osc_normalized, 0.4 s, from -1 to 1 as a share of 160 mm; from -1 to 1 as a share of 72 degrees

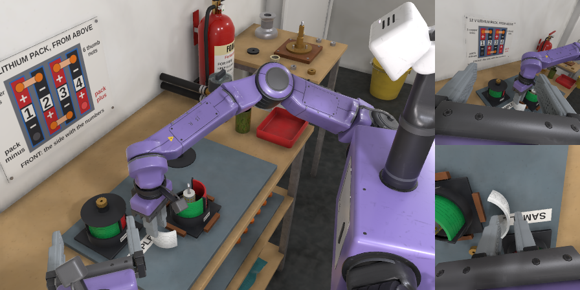R 538 56 88, 0 0 -100, 23 97 0, 24. L 507 304 365, 52 -85 -7, -85 -52 0, 94. Base. Camera 234 631 849, 20 -75 -63, -97 -26 0

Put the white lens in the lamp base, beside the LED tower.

[0.001, -0.002, -0.129, 0.000, 0.000, 0.000, 0.48, 0.000, 0.000, 0.000, 0.000, 0.000, 0.000, -1.00, 0.000, 0.000, 0.000]
